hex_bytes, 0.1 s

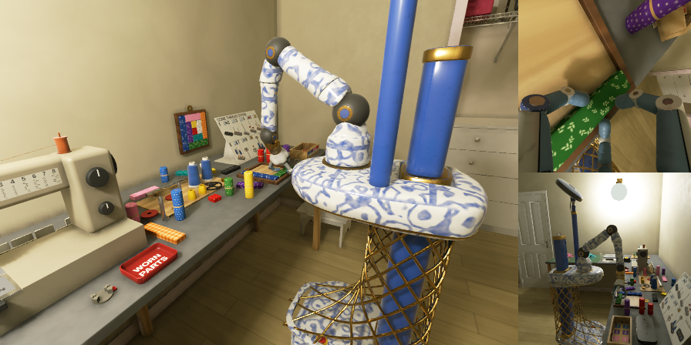R 116 408 1181, 34 79 51, 94 -30 -15, 40, tips 0 -32 133, 21 12 132, -24 14 133. Base. Camera 437, -1 34 94, 100 4 0

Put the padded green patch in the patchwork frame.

800800800800800800BCB800800800800800800800800800800800800
